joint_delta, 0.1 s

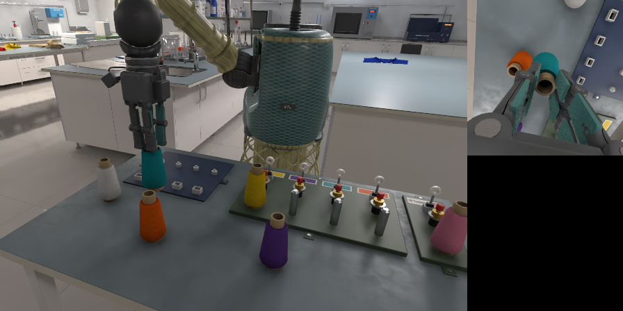R joints 141 33 29 88 134 71 127, 811 -320 213, 1 0 -100, -98 21 -1, 24. Torso joints 526. Camera 1363 -63 455, -90 -12 -43, -14 99 3

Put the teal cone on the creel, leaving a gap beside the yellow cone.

R502468519512519495535492
